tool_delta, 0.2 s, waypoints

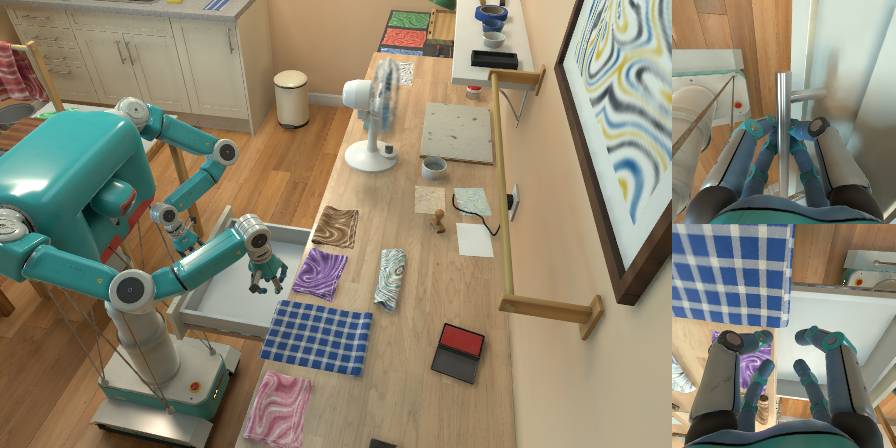R -177 1005 826, 11 99 7, -59 1 80, 36, tips 0 -25 123, 25 0 123, 0 24 123, -25 0 123. L -478 1226 1120, 37 93 -7, 78 -27 56, 0, tips 0 6 121, 5 0 121, 0 -5 122, -4 0 121. Base. Camera 2011, 0 69 73, 100 1 0

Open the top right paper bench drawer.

R500500500t500501500i500500500m500499500r500500500 L502497499500500500500t500478483i470500473m500532470r529500474 B500500500
